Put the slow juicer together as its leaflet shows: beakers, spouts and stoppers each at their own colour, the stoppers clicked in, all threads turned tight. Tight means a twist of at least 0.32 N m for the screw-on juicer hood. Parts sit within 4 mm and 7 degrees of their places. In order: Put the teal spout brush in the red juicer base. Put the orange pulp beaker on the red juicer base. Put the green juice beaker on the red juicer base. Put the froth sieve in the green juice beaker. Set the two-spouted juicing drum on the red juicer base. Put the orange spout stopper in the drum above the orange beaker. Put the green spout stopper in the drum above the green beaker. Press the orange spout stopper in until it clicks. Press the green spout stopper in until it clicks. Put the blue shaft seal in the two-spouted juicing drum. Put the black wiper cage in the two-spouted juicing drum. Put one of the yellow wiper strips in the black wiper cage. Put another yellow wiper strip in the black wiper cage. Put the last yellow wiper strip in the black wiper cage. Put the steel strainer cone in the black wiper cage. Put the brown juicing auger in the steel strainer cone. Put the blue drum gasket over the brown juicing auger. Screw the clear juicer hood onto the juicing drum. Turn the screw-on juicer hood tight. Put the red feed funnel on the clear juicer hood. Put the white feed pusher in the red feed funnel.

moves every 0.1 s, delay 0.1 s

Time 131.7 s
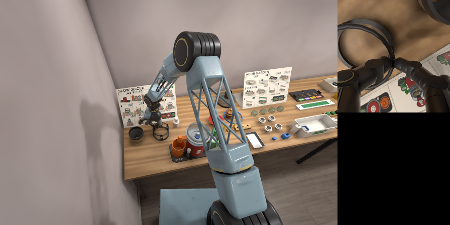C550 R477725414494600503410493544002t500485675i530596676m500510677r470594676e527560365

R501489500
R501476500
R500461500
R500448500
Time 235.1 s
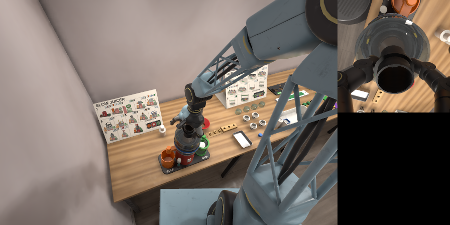C550 R531667363497600504445495583042t500467675i530595676m500532678r470605672e559505296

R501500500500539500500
R501500500500539500500
R501500500500539500500
R501500500500539500500
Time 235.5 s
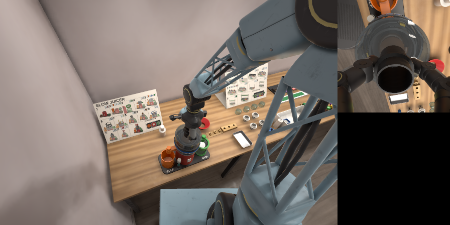C550 R531667363500600505501495600042t500467675i530595676m500532678r470605672e556505295

R500500500500539500500
R500500500500540500500
R500500500500541500500
R501500500500541500500
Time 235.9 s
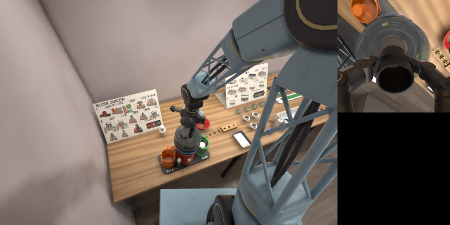C550 R531667363502600504557496582042t500467675i530595676m500532678r470605672e553505295

R501500500500542500500
R501499500500543500500
R500499500500543500500
R500500500500543500500
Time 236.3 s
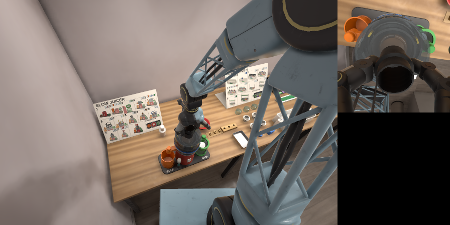C550 R531667363504600501595496531042t500466675i530595676m500532678r470605672e550506296

R501499500500543500500
R501499499500544500500
R500499500500545500500
R500499500500545500500
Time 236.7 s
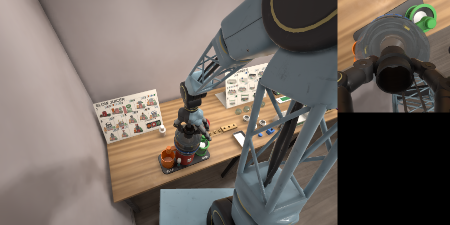C550 R531668363504600499594496466042t500466675i530595676m500532678r470605672e547506297

R500499500500542500500
R500499500500536500500e501500501
R500499500500528501500
R501499500500519501500
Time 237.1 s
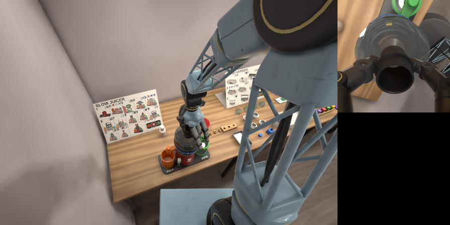C550 R531668363503600496559496419042t500467675i530595676m500532678r470605672e547506298

R500499499500510500500
hold
hold
Rt500530489m500453477
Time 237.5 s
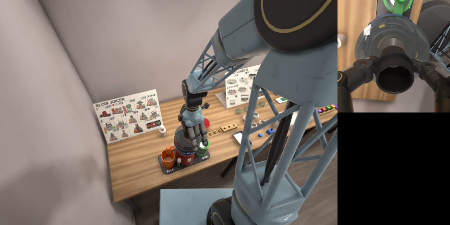C550 R531668363502600496548495412042t500466675i530595676m500532678r470605672e546506298

Rt500515496m500475492
R500498500t500499500m500499500
R500498500500501500500m500501500
hold
Rt500500499
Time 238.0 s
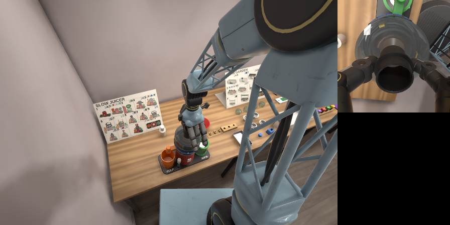C550 R531667363502600496547495412047t500464676i530595676m500534678r470605672e546506298

Rm500500499
Rt500496500i500504498m500505500r500502498
R500499500500498500500t500491500i500516491m500509500r500511493
R500500500500487500500t500490500i500519489r500515489
R500500499500475500500t500494500i500519488m500505500r500514490
R500500499500465500500i500515489m500501500r500510492
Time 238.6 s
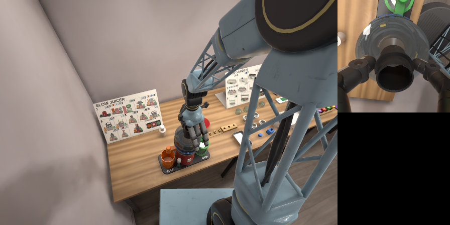C550 R531667363502600496558495419063t500456675i530610668m500542678r470615665e547506297

R500500500500458500500i500511492r500506494
R500500500500455500500i500507494r500503497
R500500500500455500500r500505496
R501500499500456500500r500503497
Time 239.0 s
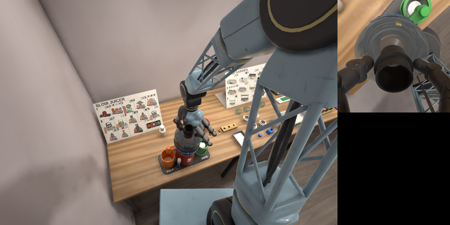C550 R531667363504600498595495469064t500455675i530623659m500543678r470620661e549506297

R501500499500457500500i500504496r500504496
R500500500500457500500
R500499500500458500500
R500499499500459500500
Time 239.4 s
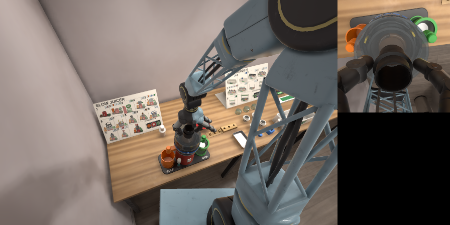C550 R531667363504600501594495534064t500455675i530622660m500543678r470624657e551506296

R500500499500459500500
R500500500500460500500
R501500501500460500500
R501500500500460500500
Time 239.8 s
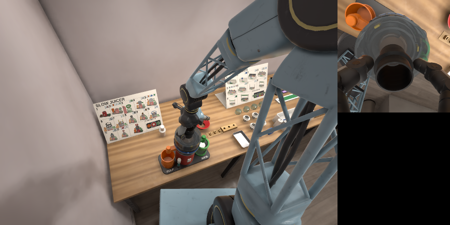C550 R531667363503600504556495582064t500455675i530622659m500543678r470625657e553505295

R501500499500461500500
R500500500500461500500
R500500500500461500500
R501500500500460500500
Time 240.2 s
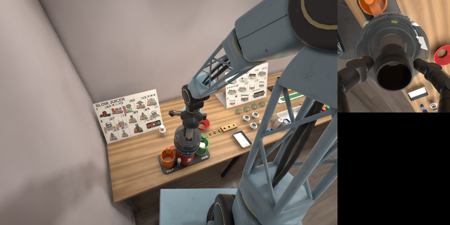C550 R531667363500600505500495600064t500455675i530622659m500543678r470625657e556505295

R501500500500460500500e511501502
R500500500499461500500
R501500500499461500500
R500500500500460500500
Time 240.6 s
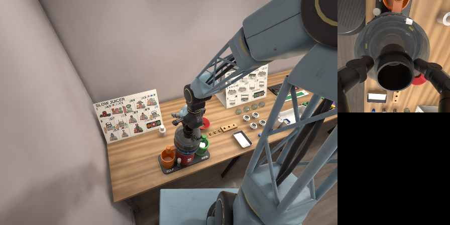C550 R531667363498600504443495582064t500455675i530622659m500543678r470625657e560505296

R500500500500459500500
R500500500500459500500
R501500501500459500500
R501500500500458500500
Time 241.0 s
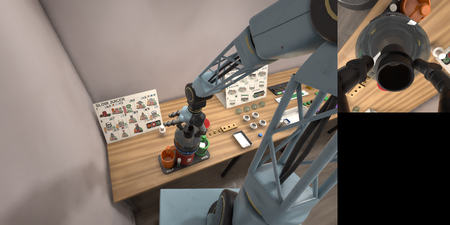C550 R531667363496600502406495533064t500455675i530622659m500542678r470625657e564506298

R500500500500458500500e516503507
R500500501500460500500
R500500501500466500500
R500500500500474500500
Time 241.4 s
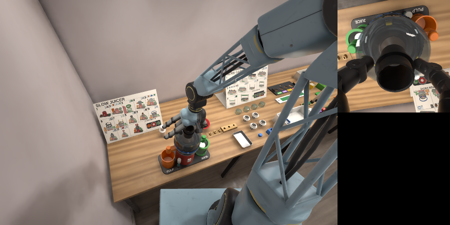C550 R531667363495600500404495472064t500455675i530622659m500542678r470625657e570508301

R500500500500484500500
hold
R500500500500499500500
hold
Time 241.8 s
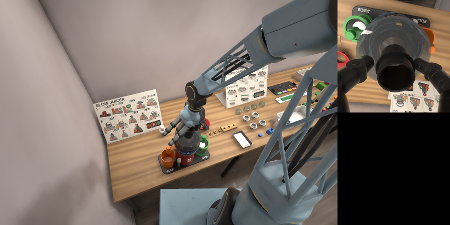C550 R531667363495600499412495454064t500455675i530622659m500542678r470625657e571508301

hold
Rt500503501i500503497m500496500
R500500500500501500500t500507501m500493500
Rt500510500m500490500
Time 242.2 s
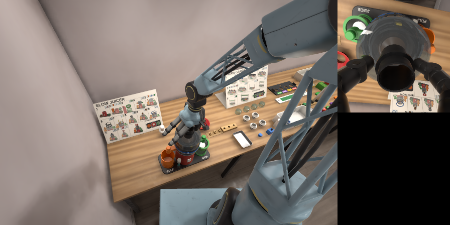C550 R531667363495600499411495454059t500457676i530621660m500540678r470625657e571508301

Rt500512500m500489500
Rt500512500m500489500
Rt500505498i500502498m500489497r500498502
Rt500516494i500499501m500471489r500494505
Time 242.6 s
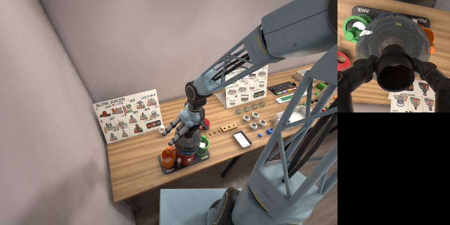C550 R531667363495600499411495454045t500466677i530621660m500534679r470625657e571508301

Rt500527489i500496503m500455479r500493506
Rt500529489i500493505m500454478r500492506
R501499500500502500500t500532488i500492506m500452477r500492506
R501499500500511500500t500531488i500492506r500492506
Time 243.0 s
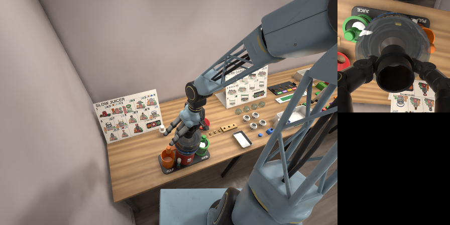C550 R531668363495600499411495455042t500467675i530614666m500532678r470616664e572508302

R500499500500521500500i500492505r500492505
R500499500500531500500i500493504m500451477r500492505
R500499500500538500500i500495503r500492505
R500499500500542500500i500494504r500492505
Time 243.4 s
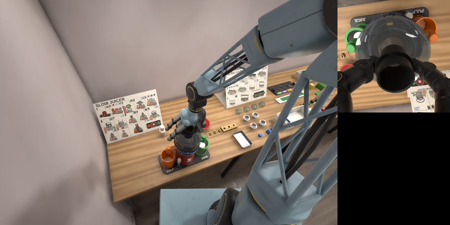C550 R531668363495600500400495497042t500467675i530605671m500532678r470606670e567507300

R500499500500543500500i500494503r500492505
R500499500500543500500i500496502r500492504
R500499500500542500500
R500499500500541500500i500497501
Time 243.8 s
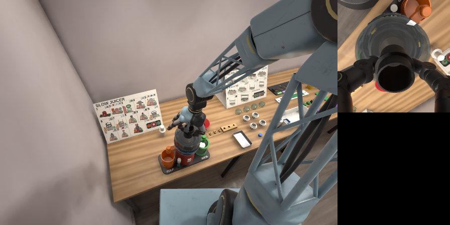C550 R531668363496600503419495558042t500467675i530600674m500532678r470597675e562506297

R500499500500540500500r500498501
R500499500500539500500
R500499500500539500500i500497501
R500499501500539500500
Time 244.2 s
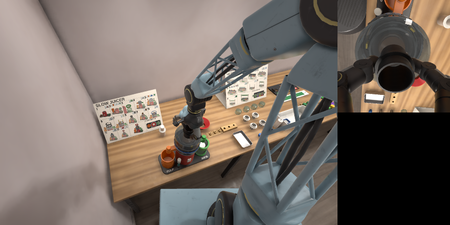C550 R531668363498600505466495594042t500467675i530596676m500532678r470595676e558505296

R500499501500539500500
R500499500500540500500
R500499500500540500500
R500499500500540500500
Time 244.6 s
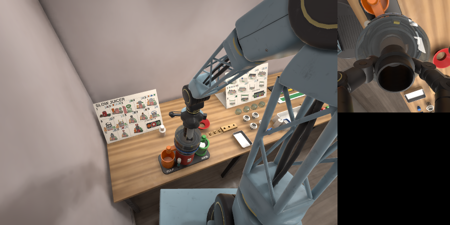C550 R531668363501600504525496597042t500467675i530595676m500532678r470595676e554505296

R500499501500540500500
R500499501500541500500
R500499500500541500500
R500499500500541500500
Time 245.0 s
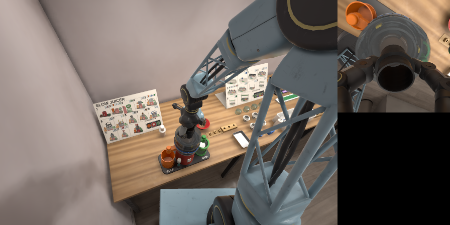C550 R531668363503600502576496565042t500467675i530595676m500532678r470595676e551506296

R501499500500540500500
R501499501500537500500
R500499501500530500500
R500499500500523500500
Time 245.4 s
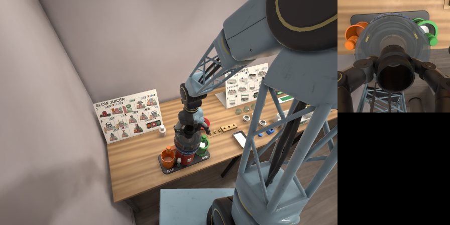C550 R531668363504600500599496516042t500467675i530595676m500532678r470595676e549506297

R501499500500517500500
R501499500500513500500
R501499500500512500500
R501499500500512500500
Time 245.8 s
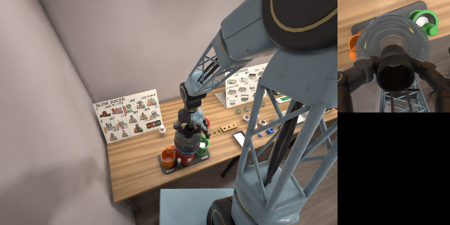C550 R531668363504600500600496495042t500467675i530595676m500532678r470595676e548506297

R500499500500512500500
R500499500500512500500
R501499500500508500500
hold
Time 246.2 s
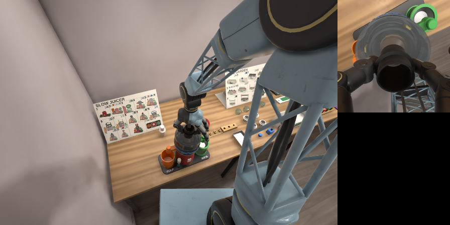C550 R531668363504600499598496483042t500467675i530595676m500532678r470595676e548506297

R501499500500503500500
hold
Rt500525491m500460483
Rt500510498m500484496
R501499501500504500500t500499500m500500501
Rm500501500
hold
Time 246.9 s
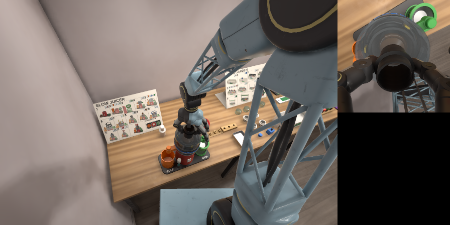C550 R531668363504600499598496481046t500464676i530595676m500534679r470595676e548506297

Rt500500499m500500499
Rt500499500m500502500
Rt500495500i500509496m500506500r500508496
Rt500490500i500517491m500509500r500517491
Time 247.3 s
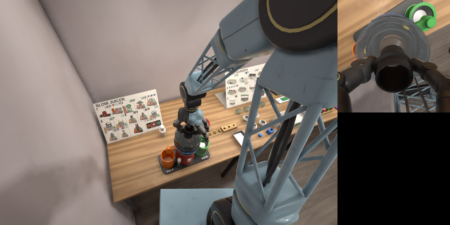C550 R531668363504600499598496480051t500462675i530596676m500536678r470596676e548506297

Rt500485500i500517490m500511500r500520488
R500499499t500486500i500516489m500512500r500519487
R500490499t500488500i500515489m500512500
R500479499500499500500t500489500m500512500r500509492
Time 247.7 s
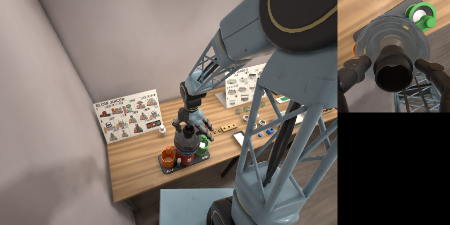C550 R531666363504600499598496479079t500448676i530618663m500549678r470619662e548506295

R500468499t500489500i500507495m500511500r500505495
R501464501t500488500m500511500r500504497
R507477512500499500500t500488500i500501499m500512500
R514497524500498500500t500488500m500512500
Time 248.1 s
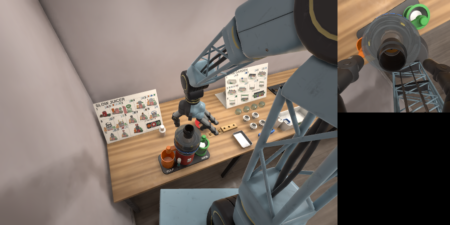C550 R532654365504600500598496481105t500435676i530623659m500563678r470625657e551503286

R518513532499497500500t500489500i500502498m500510500
R519519533499496500500
R520520532500496500500t500496500e504511539
R520521532501496501500i500503497
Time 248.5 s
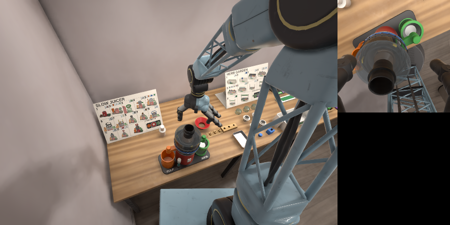C550 R540660378504600498599496487124t500425676i530623659m500573679r470625657e551507301

R520523532501496501500
R519524530501496500500
R517525529501495500500
R517527529501495500500
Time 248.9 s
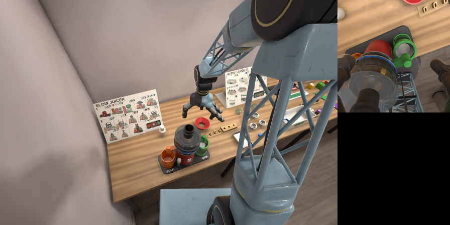C550 R548671392503600499600497493125t500424676i530623659m500573679r470625657e553514318

R517528528501496500500
R516529527501496500500
R516530526501495500500
R516531525501495500500
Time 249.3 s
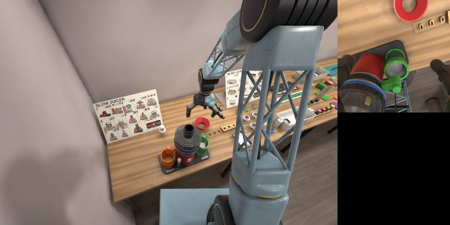C550 R555684404503600499600497501125t500424676i530623659m500573679r470625657e556523334

R515531525501495500500
R515532524501495500500
R514532524501496500500
R514533524501496500500
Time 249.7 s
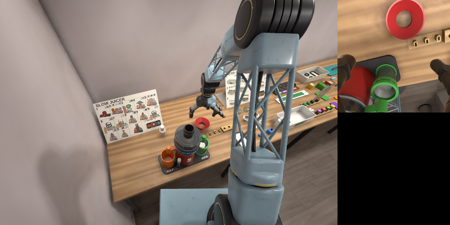C550 R561698415502600499600498508125t500424676i530623659m500573679r470625657e561534348

R513533523502496500500e515528527
R513534521502497500500e515529525
R511535517501497501500e510529524
R508535513e507528522
